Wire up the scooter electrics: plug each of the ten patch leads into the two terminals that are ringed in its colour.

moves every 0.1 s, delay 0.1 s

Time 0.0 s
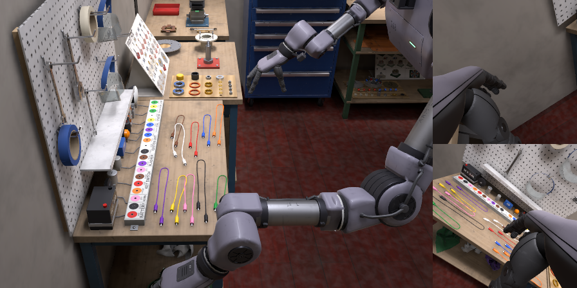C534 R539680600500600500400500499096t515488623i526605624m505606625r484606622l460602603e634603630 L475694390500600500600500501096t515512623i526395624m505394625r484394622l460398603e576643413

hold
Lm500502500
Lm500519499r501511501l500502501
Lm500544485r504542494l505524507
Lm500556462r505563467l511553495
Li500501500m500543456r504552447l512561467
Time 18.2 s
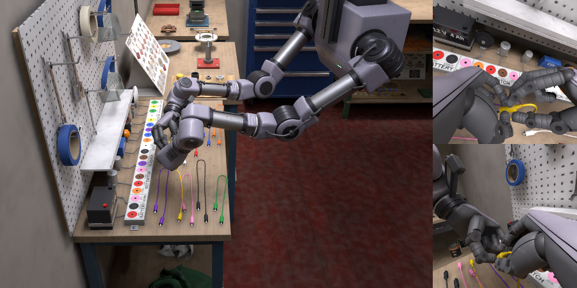C534 R455715560529563428423471443009t515536625i522559625m505559625r489540566l473537560e537693633 L457721557511562577581449529000t515464608i522444609m505455562r488458556l472460551e550686552

Rt500502499i500499500m500499500
Rt501510496i500496498m500497498l500500499
Rt502518494i499493497m500494497r500500497l500500497
Rt502522492i499490496m500491496
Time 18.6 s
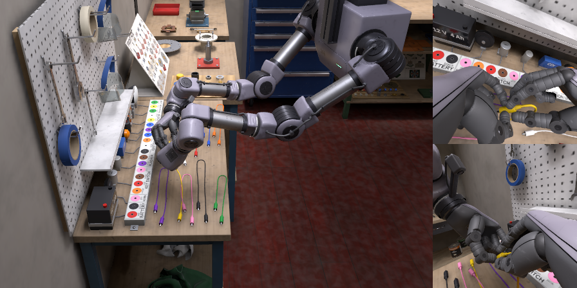C534 R455715560529563428423471443006t515536625i521558626m505557625r489540566l473538560e537693633 L457721557511562578581449529000t515464608i522444609m505455562r488458556l472460551e550686552

Ri499489496m500491496r500500497 Lr500499500l500499500
Rr500500497l500500498 L500500500t501497499i500503499
Rt502519492m500491495l500500498 L500501499t500501500i500501500r500501500l500501500
Rr500500497l500500498 Li500499500r500501500l500501500
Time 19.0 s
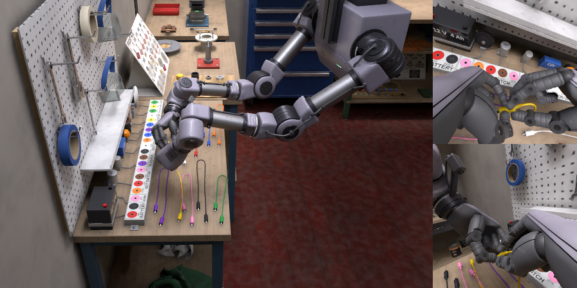C534 R456715560529563428423471443003t515539624i521557625m505556625r489540561l473538556e537693633 L457721557511562578581449529000t515465608i522443610m505455562r488457556l472460551e550686552

Rr500501497l500500498 L501501499t500501500
L501500496t500501500i500498500
Rr500501497l500501498 L501499491t500502500i500498500
L501497485498500501500t500505500i501494500m500500501r500500501l500500501
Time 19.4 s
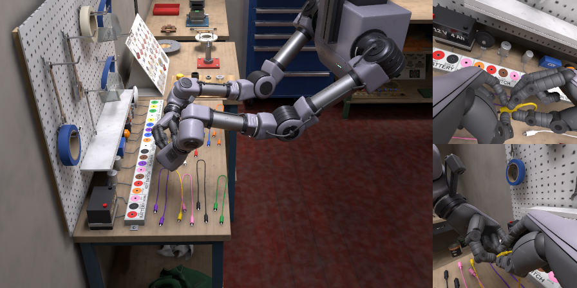C534 R456716560529563429423471443003t515539624i521557625m505557625r488541558l473538554e537693633 L457721556511562578581449529002t515466608i522442610m505455562r488458556l472461551e550686550

L502498481496500501500m500501506r500501505l500501504
Rr500501499l500501498 L505502477491502502500m500500507r500502506
L507506472484504504500m500500507r500502506l500501505
L510511470477505506500m500500506r500501505l500501505
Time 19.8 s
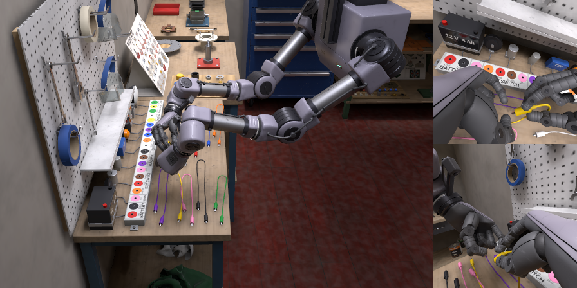C534 R456715560529563428423471443003t515539624i521557625m505557625r488541556l473539553e537693633 L458721549511567573582452531009t515471608i522436610m505456567r489459560l473462554e550686548

L512516469473506507500m500501505r500500504
Rr500501500l500501499 L513520469471507507500
L513522468470507507500
L512522469471507507500
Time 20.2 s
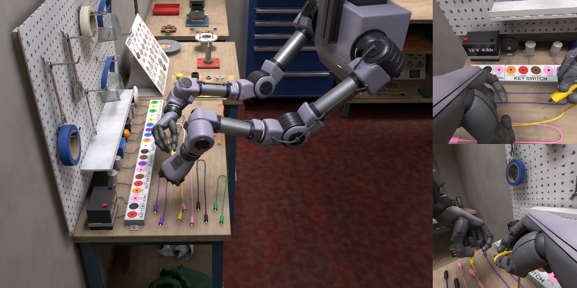C534 R456715560529563428423471443003t515539624i521557625m505557625r488542556l472539551e537692633 L462727535508589544589473538010t515471608i522436610m505457574r489460565l473463559e555692550

L512522470472507507500
L510519476477505505500
L507514483484503504500
L503508491491502502500
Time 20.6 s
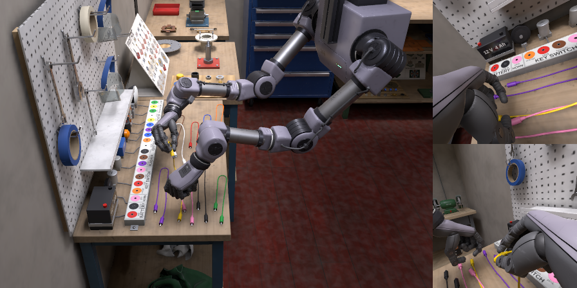C534 R456715560529563429423471443003t515539624i521557625m505557625r488543556l472540551e537692633 L467736522502600508593496535010t515471608i522436610m505457574r489460566l473463559e563700554

hold
L501501500499500500500
hold
hold
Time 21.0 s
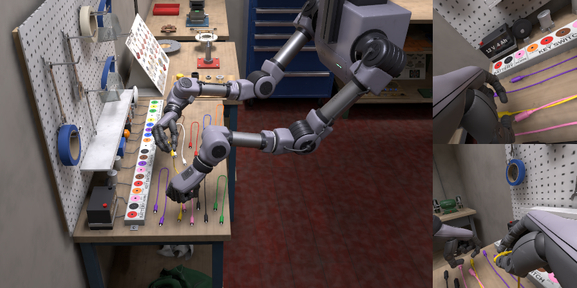C534 R456715560529563428423471443003t515539624i521557625m505557625r488543556l472540551e537692633 L467738519500600500594500534010t515471608i522436610m505457574r489460566l473463559e565702555

L499505500500499502500
L498512500499496506500
L498519501499494507500
L499521502500495507500
